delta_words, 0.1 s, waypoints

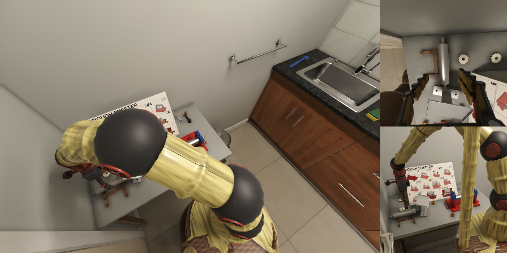R -400 756 213, 1 100 0, -49 0 87, 83. Base. Camera 1732, 0 82 57, 100 -1 0

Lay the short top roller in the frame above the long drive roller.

R left 16 down 26 near 8 ccw 1 tipleft 1 B500500500
